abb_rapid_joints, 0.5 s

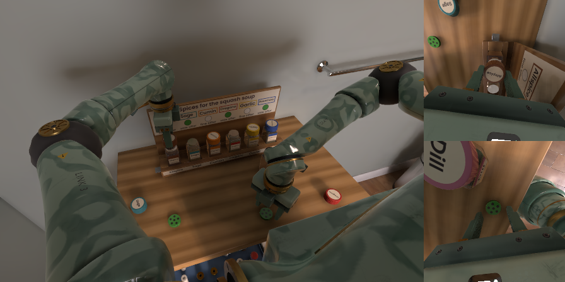R joints 90 13 -116 114 -129 80 -37, 315 -22 40, 0 0 -100, -87 -49 0, 52. L joints 89 28 -90 65 119 -103 150, 585 207 141, 0 0 -100, 98 -18 0, 44. Torso joints 375. Base. Camera 60 209 609, 70 -19 -69, -28 -96 -2
T_ROB_R: MoveAbsJ [90.2,12.6,-115.7,114.2,-129.2,80.0,-36.5], vmax, fine, tool0;
T_ROB_R: g_MoveTo 52.0;
T_ROB_L: MoveAbsJ [89.4,27.6,-90.0,65.5,118.7,-103.4,150.1], vmax, fine, tool0;
T_ROB_L: g_MoveTo 44.4;
Set_torso [374.7];
Set_base [0.0,0.0,0.0];

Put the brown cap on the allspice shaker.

T_ROB_R: MoveAbsJ [90.2,12.6,-115.7,114.1,-129.1,80.0,-36.6], vmax, fine, tool0;
T_ROB_L: MoveAbsJ [85.9,27.3,-89.2,64.7,114.4,-100.1,142.0], vmax, fine, tool0;
T_ROB_L: g_MoveTo 34.7;
